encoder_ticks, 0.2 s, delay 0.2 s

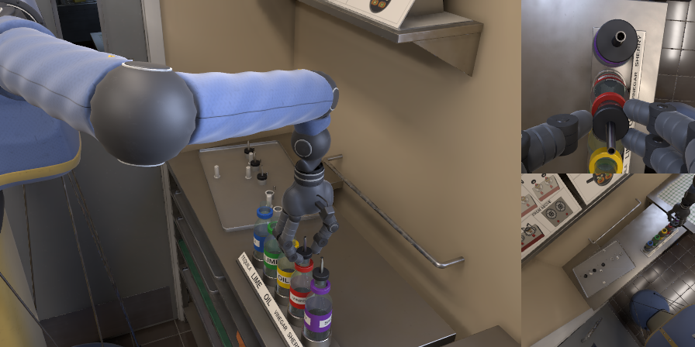R joints 113 73 -126 116 -75 -1 -52, 595 -532 215, 0 0 -100, -100 -4 0, 26, tips 0 -25 176, 15 24 178, -15 24 178. Torso joints 899. Base. Camera 197 -1327 919, 30 81 -50, 94 -35 0
3332,2879,617,3364,1195,2042,1457,26,0,-25,176,15,24,178,-15,24,178,899,0,0,2048

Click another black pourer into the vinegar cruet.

3331,2880,617,3366,1197,2040,1458,42,0,-33,176,15,32,178,-15,32,178,899,0,0,2048
